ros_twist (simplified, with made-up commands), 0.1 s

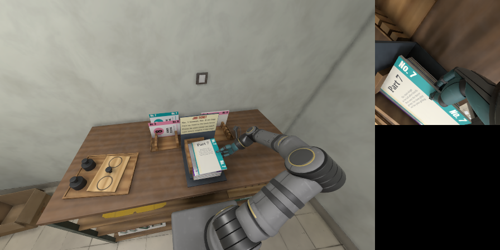R 412 -101 98, 7 97 -24, -2 -24 -97, 0, tips 12 31 104, 18 44 105, 3 45 104. Base. Camera 22 144 695, 73 -13 -67, -17 -99 0

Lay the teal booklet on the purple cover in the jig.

twist: {linear: {x: -0.002, y: -0.001, z: -0.008}, angular: {x: 0.00, y: 0.00, z: 0.00}}
gripper: {position: 0.000}
thumb: {thumb_x: 0.000, thumb_y: 0.000, thumb_z: 0.000}
index: {index_x: 0.000, index_y: 0.000, index_z: 0.000}
middle: {middle_x: 0.000, middle_y: 0.000, middle_z: 0.000}
cmd_vel: {linear: {x: 0.000, y: 0.000}, angular: {z: 0.00}}
